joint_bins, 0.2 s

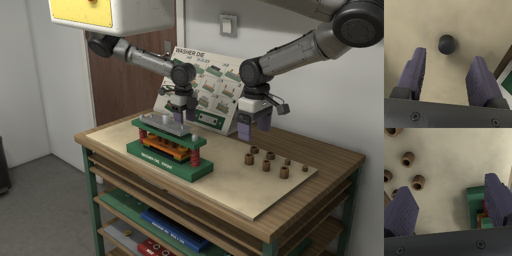R joints 62 63 -119 131 40 -62 -6, 252 -284 180, 0 0 -100, -100 0 0, 80. L joints 36 29 -83 96 40 -76 -19, 364 104 76, 0 0 -100, 100 0 0, 50. Torso joints 590. Base. Camera -620 -875 635, 66 64 -39, 69 -73 -1

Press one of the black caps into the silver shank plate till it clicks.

128 128 128 128 128 128 128 217 127 127 128 125 127 130 127 135 128 128 128 128
